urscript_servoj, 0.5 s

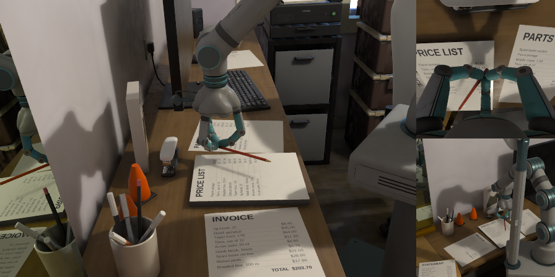R joints -32 14 29 91 0 45 118, 501 222 54, 0 0 -100, 8 -100 0, 4, tips 0 -15 160, 9 6 161, -9 5 161. Camera -105 968 590, 58 -67 -47, -78 -63 -5
servoj([-0.5622, 0.2423, 0.5130, 1.5957, -0.0017, 0.7858, 2.0556])
rq_move(249)
set_thumb([0.000, -0.015, 0.160])
set_index([0.009, 0.006, 0.161])
set_middle([-0.009, 0.005, 0.161])

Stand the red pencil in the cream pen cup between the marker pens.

servoj([-0.5622, 0.2306, 0.5060, 1.5978, -0.0015, 0.8059, 2.0556])
rq_move(254)
set_thumb([0.000, -0.013, 0.158])
set_index([0.005, 0.003, 0.157])
set_middle([-0.005, 0.003, 0.157])
